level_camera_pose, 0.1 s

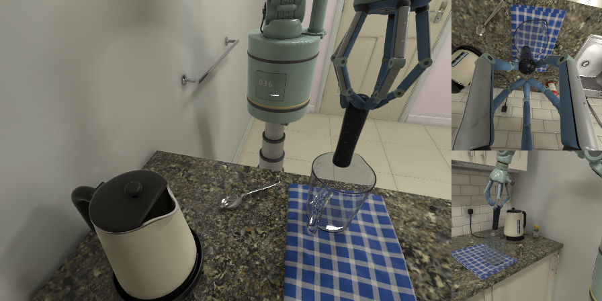R 220 194 343, -6 96 -29, 48 -23 -85, 23, tips 0 -35 191, 36 -12 191, 5 7 183, -6 8 184, -9 -3 184. Camera 522, -3 63 78, 100 5 0
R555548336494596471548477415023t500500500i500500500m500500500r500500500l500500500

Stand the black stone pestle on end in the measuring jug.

R558551338497597477549481415008t500520494i472511491m499500500r501499499l500501499
